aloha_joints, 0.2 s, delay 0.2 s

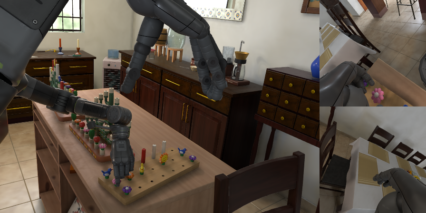R joints 116 54 -63 90 -96 109 -146, 440 -320 534, 0 0 -100, 100 0 0, 96, tips 15 -12 123, 21 106 124, 4 106 125, -13 107 122, -28 104 102. L joints 40 48 -50 104 85 -68 -46, 395 158 58, 0 0 -100, -8 100 0, 27, tips 15 -18 124, 15 -76 125, 7 -44 74, -10 -40 66, -22 -39 59. Torso joints 373. Base. Camera 352 -688 637, 19 92 -34, 98 -17 8
[0.698, 0.838, -0.880, 1.812, 1.488, -1.194, -0.807, 0.28, 0.015, -0.018, 0.124, 0.015, -0.076, 0.125, 0.007, -0.044, 0.074, -0.010, -0.040, 0.066, -0.022, -0.039, 0.059, 2.031, 0.944, -1.091, 1.578, -1.683, 1.899, -2.554, 1.00, 0.015, -0.012, 0.123, 0.021, 0.106, 0.124, 0.004, 0.106, 0.125, -0.013, 0.107, 0.122, -0.028, 0.104, 0.102, 0.373, 0.000, 0.000, 0.000]

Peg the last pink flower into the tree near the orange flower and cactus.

[0.685, 0.833, -0.885, 1.799, 1.480, -1.180, -0.823, 0.20, 0.015, -0.023, 0.124, 0.015, -0.071, 0.125, 0.007, -0.044, 0.074, -0.010, -0.040, 0.065, -0.021, -0.039, 0.059, 2.031, 0.944, -1.091, 1.578, -1.683, 1.899, -2.554, 1.00, 0.015, -0.012, 0.123, 0.021, 0.106, 0.124, 0.004, 0.106, 0.125, -0.013, 0.107, 0.122, -0.028, 0.104, 0.102, 0.373, 0.000, 0.000, 0.000]
